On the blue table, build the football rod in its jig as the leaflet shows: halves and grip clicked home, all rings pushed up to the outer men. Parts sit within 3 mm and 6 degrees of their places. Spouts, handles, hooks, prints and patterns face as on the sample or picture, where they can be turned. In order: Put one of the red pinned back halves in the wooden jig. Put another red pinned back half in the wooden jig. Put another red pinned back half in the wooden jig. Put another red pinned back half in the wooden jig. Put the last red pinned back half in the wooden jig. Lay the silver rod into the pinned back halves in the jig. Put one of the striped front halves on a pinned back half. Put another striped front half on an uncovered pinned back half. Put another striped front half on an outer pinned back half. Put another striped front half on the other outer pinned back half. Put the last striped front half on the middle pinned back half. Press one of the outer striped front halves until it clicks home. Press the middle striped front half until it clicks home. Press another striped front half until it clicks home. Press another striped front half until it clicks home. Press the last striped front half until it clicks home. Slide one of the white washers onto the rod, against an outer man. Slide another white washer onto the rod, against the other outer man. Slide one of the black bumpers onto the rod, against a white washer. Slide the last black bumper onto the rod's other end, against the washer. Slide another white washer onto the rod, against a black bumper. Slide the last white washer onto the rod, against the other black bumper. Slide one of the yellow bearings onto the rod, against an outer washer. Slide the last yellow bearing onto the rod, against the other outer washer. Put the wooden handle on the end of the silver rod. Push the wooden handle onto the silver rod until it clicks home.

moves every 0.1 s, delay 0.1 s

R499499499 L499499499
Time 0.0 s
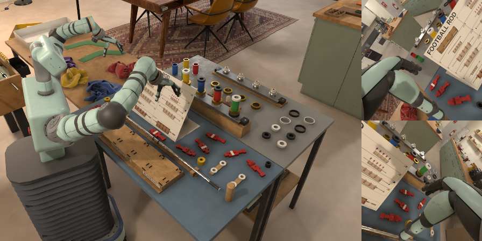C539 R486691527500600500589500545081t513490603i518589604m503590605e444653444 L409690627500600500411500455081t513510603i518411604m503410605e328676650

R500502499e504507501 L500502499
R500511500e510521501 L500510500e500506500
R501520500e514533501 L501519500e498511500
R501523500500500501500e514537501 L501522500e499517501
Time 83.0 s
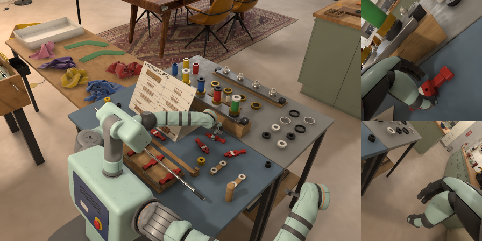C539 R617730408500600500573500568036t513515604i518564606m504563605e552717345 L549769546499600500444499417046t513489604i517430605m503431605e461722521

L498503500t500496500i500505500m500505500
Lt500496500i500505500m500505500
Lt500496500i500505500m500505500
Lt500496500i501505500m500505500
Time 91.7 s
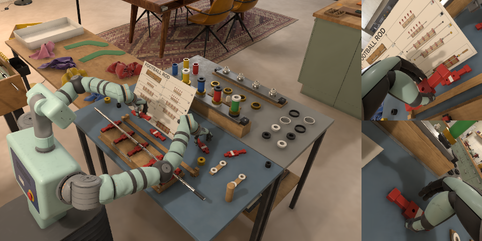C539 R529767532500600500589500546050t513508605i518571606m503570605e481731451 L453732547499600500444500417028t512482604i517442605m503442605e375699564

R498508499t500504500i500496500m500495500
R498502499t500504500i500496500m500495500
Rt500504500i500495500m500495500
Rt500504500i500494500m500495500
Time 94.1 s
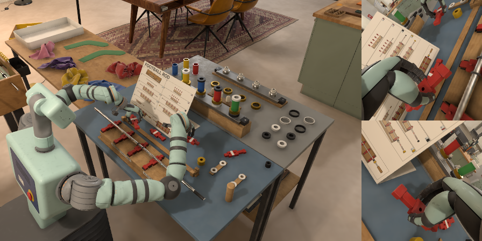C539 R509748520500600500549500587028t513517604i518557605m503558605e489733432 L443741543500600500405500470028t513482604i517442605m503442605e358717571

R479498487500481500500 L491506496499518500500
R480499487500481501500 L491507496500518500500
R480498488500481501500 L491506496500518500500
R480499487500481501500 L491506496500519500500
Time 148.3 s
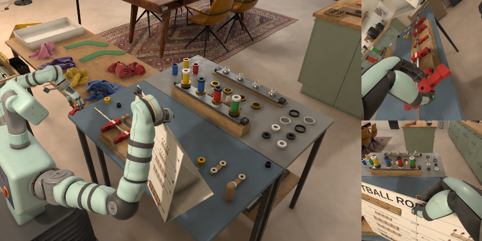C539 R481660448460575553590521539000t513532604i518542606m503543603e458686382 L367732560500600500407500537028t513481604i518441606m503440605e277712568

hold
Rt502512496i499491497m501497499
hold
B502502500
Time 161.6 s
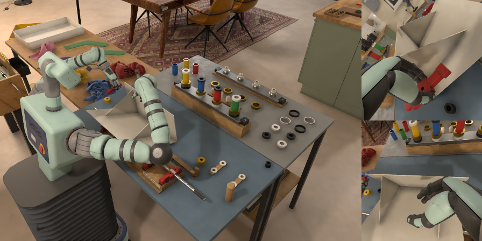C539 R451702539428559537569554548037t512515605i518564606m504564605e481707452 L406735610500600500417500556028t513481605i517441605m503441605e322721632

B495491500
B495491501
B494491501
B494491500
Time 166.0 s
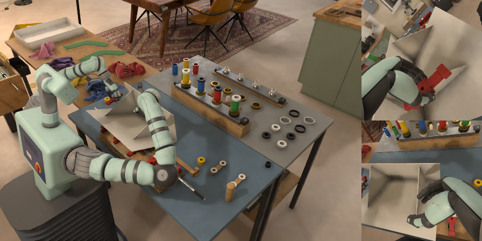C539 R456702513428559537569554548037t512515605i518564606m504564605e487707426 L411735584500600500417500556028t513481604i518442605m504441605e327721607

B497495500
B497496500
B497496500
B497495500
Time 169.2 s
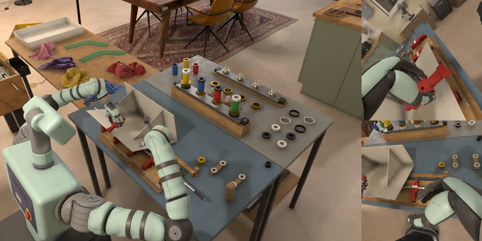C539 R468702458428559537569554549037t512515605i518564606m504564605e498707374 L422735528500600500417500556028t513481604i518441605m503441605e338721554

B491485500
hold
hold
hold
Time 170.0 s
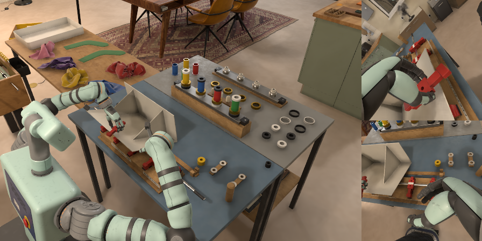C539 R469702452428559537569554548037t512515605i518564606m504564605e500707365 L423735522500600500417500556028t513481604i518441605m503441605e339721545

hold
hold
hold
L507505496500502500500
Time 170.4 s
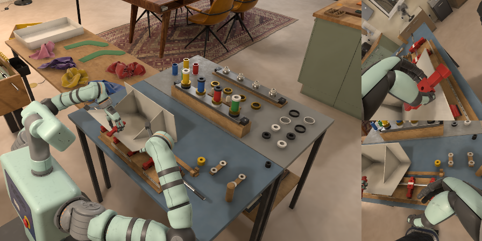C539 R469702453428559537569554548037t512515605i518564606m504564605e500707365 L423735523500600500417500556028t513481604i518441605m503441605e339721545

L517514494500505500500
L527522493500507500500
L534528491501509500500
L536530490501510499500
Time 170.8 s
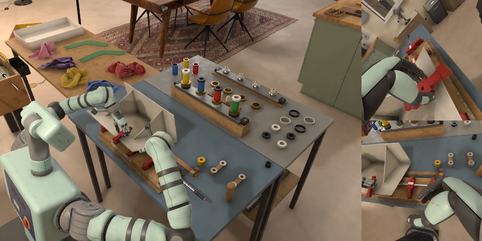C539 R469702452428559537569554548037t512515605i518564606m504564605e500707365 L433743520500600499422500563028t513481604i518441605m503440605e347725545

L535529490501509499500m501504499
L527523491501507499500
L518515493500505499500
L508508496
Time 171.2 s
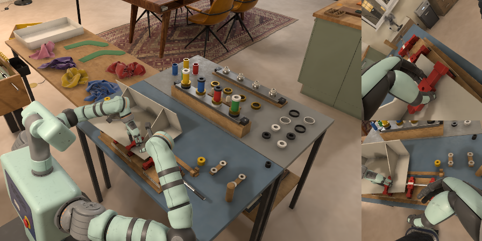C539 R469702452428559537569554548037t512515605i518564606m504564605e500706365 L446754516500600500431500572027t515481604i518441605m504442605e363733541

hold
Lt496489497i500508498
hold
L500501500500501500500
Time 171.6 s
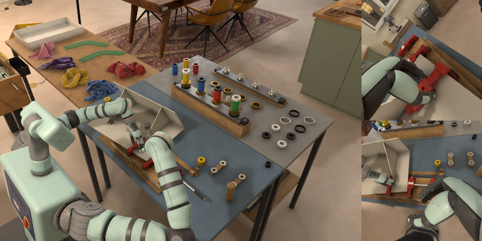C539 R469702452428559537569554548037t512515605i518564606m504564605e500707365 L448755516500600500431500573027t515481604i518441605m504442605e365735540

L500501500500502499500
L500501500501503499500
L499502500501504499500
L499502500500504499500t494489498
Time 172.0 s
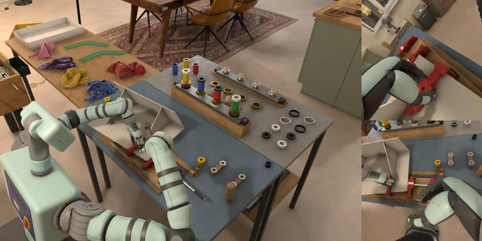C539 R469702452428559537569554548037t512515605i518564606m504564605e500707365 L448755516500600501433499575027t516482604i518441605m504442605e366735540

L500502501500504499500
L500503501500505499500
L500503500500505499500
L500503500500504499500
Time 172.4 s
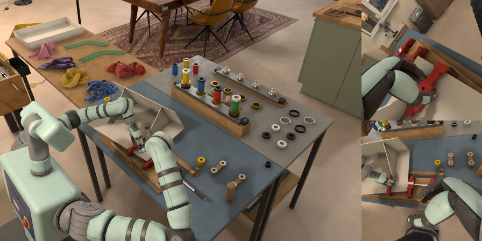C539 R469702452428559537569554548037t512515605i518564606m504564605e500707365 L448756516501600501438500578027t516482604i517441605m504443605e366735540

L500503500501504499500t492489498m500501500
L500504500500504499500
hold
hold
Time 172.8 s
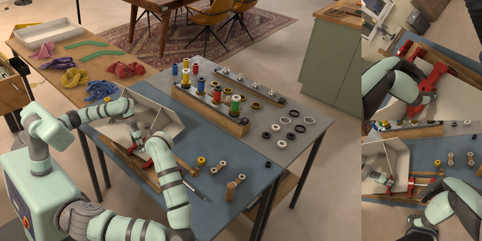C539 R469702452428559537569554548037t512515605i518564606m504564605e500707365 L448756516502600502442499581027t516482604i517441605m504443605e367734539

hold
hold
L501506499500506499500
L501508499500511499500
L501509499499508499500t497488498
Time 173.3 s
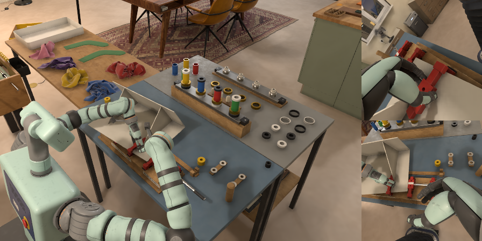C539 R469702452428559537569554548037t512515605i518564606m504564605e500707365 L448756516502600503446499584028t517483604i517441605m504443605e368734539

L501510500
L501511501m500502499
L501512500
L501514500
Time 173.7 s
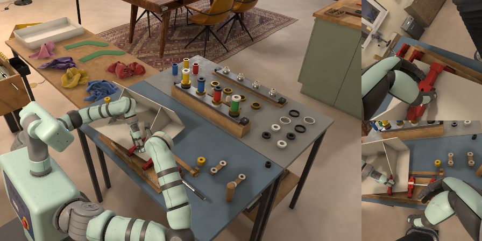C539 R469702452428559537569554548037t512515605i518564606m504564605e500707365 L448756516502600503450499586025t517482604i518445604m503443605e370734539

L500515500
L500516500
hold
hold
L501513501
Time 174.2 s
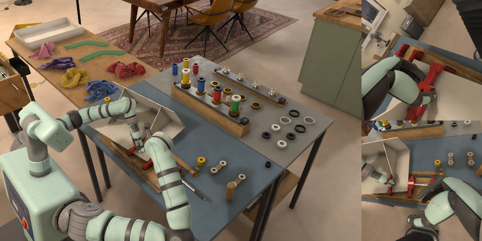C539 R469702452428559537569554548037t512515605i518564606m504564605e500707366 L448756516502600504450498586025t517482604i518445604m503443605e370734539

L501510501
L500507500
L500505500
hold
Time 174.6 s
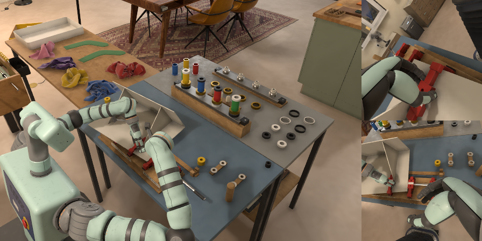C539 R469702452428559537569554548037t512515605i518564606m504564605e500707366 L448756516502600503450498587025t517482604i518445604m503443605e370734539

hold
L499505499
hold
hold
L499505500499502499500
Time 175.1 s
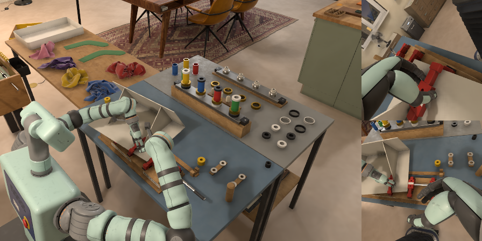C539 R469702452428559537569554548037t512515605i518564606m504564605e500707365 L448756516503600503450499587025t517481604i518445604m503443605e369734539

L499505499499504499500
L499506499499504500500
L499506499498504500500
L498506499498505499500
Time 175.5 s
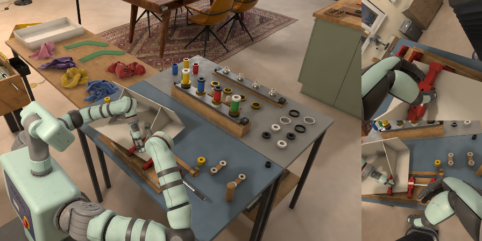C539 R469702452428559537569554548037t512515605i518564606m504564605e500707365 L448756516502600502454499589024t517481604i518445604m503442605e370734539

L498507499499505499500
L498507499499505500500
L498507499498505500500
L498507500498504499500
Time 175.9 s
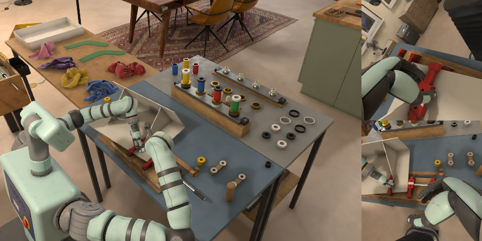C539 R469702452428559537569554548037t512515605i518564606m504564605e500707365 L448756515502600502460499592024t518480604i517444604m503442605e371733538

L498508500499504499500
L498508499499504500500
L498508499498504500500
L498508500
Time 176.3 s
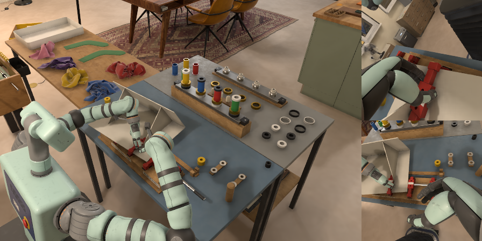C539 R469702452428559537569554548037t512515605i518564606m504564605e500707365 L448756515502600501465500593024t518480604i517444605m503442605e372733538

hold
hold
L498508500499503500500
L498509500499504500500
L498509500498505500500
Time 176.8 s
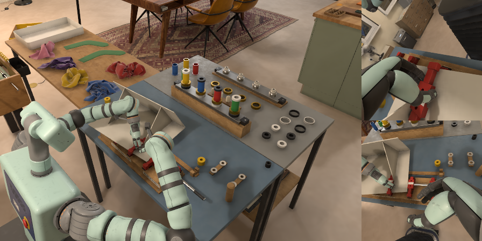C539 R469702452428559537569554548037t512515605i518564606m504564605e500707365 L447756515502600501467500594024t518480603i517444605m503442605e372733538

L498509500498505500500
L498510500498505500500
L498510500499505500500
L497510500499505500500
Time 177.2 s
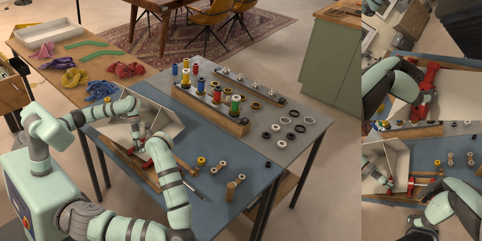C539 R469702452428559537569554548037t512515605i518564606m504564605e500707365 L447756515502600500472500596024t519479603i517443605m503442605e374732538

L497510500498505501500
L498511501498505501500
L498511501498505500500
hold
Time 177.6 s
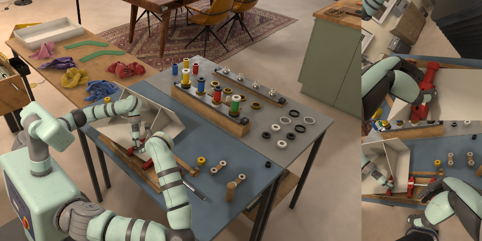C539 R469702452428559537569554548037t512515605i518564606m504564605e500707365 L447756515501600501478500598024t520479603i517443605m503442605e375731538

hold
hold
hold
hold
hold
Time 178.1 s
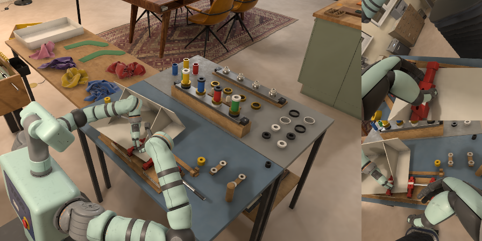C539 R469702452428559537569554548037t512515605i518564606m504564605e500707365 L447756515501600500480500598024t520479603i517443605m503442605e375731537

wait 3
L499511501
hold
L499513502498504501500
L500515503498509502500
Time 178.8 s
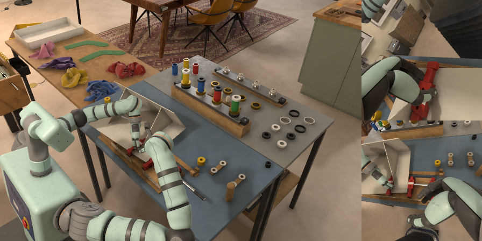C539 R469702452428559537569554548037t512515605i518564606m504564605e500707365 L447756515501600500481500598024t521478603i517442605m503442605e375731537

L501517503498508501500
L500517503
L498518503
L498518502499501501500
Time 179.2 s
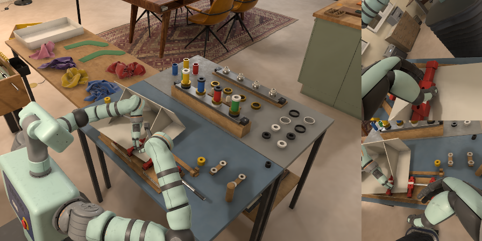C539 R469702452428559537569554549037t512515605i518564606m504564605e500707365 L447756516500600499488501599023t523477602i517441605m503442605e378730536

L498518501
L499519500
L500519501
L501520502
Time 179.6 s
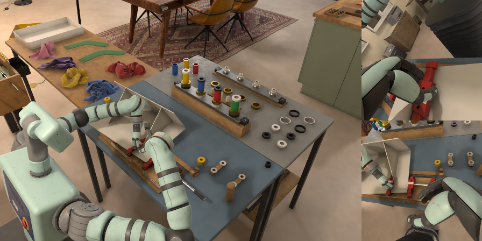C539 R469702452428559537569554548037t512515605i518564606m504564605e500707366 L447756515499600500488500599023t523478602i517442605m503442605e378730536

L500521502
L499522502
L499523502
hold
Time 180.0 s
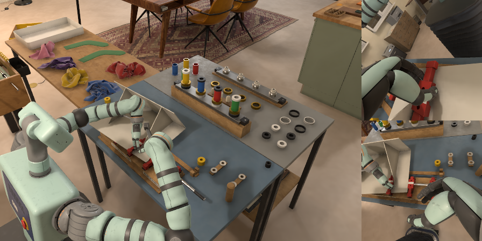C539 R469702452428559537569553549037t512515605i518564606m504564605e500707366 L447756515500600500488500599023t523478602i517442605m503442604e379730536

L501501502500500500500
hold
hold
hold
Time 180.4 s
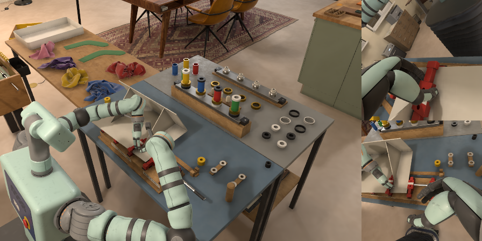C539 R470703453428559537569554548037t512515605i518564606m504564605e500707366 L448756516499600500488500599024t522479604i517443605m503442605e379729537

hold
hold
hold
L499500500
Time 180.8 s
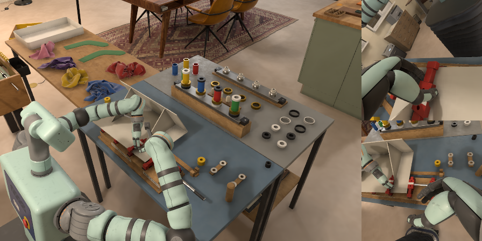C539 R469702452428559537569554548037t512515605i518564606m504564605e500706365 L448756516499600500488500599024t521479604i517443605m503442605e378729537

L499498500
L499496500
L499495500
L499496500
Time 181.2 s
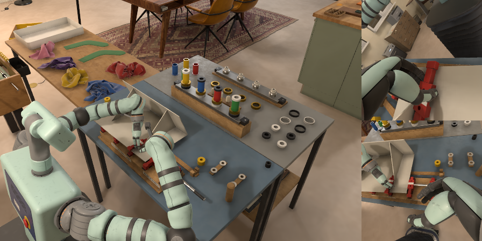C539 R469702452428559537569554548037t512515605i518564606m504564605e500706365 L448754516499600500488500599025t520480604i517443605m503442605e378728537

Lt495490498i500505499
L498500499
hold
hold
L498501499501500498500
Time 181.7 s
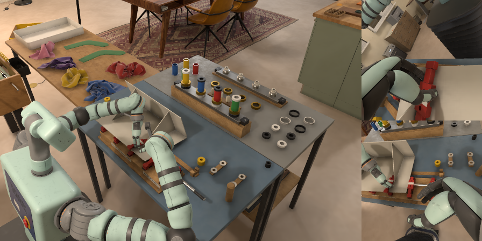C539 R469702452428559537569554548037t512515605i518564606m504564605e500706365 L448754516499600500488500599025t520480604i517444604m503442605e378727537

L498502499501500497500
L498502499501500496500
L498502499502500496500
L497503499502499496500t497490498i500504500
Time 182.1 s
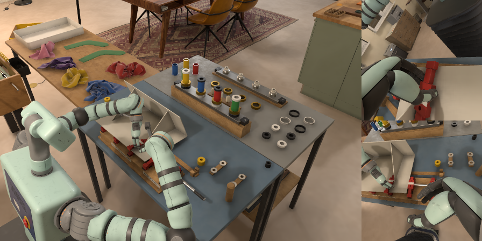C539 R469702452428559537569554548037t512515605i518564606m504564605e500706365 L448754516503600501487500599025t520480604i517444604m503442605e377729537

L497502499502500496500
L498502499502500496500
L498502499502499496500
L498503499502499496500
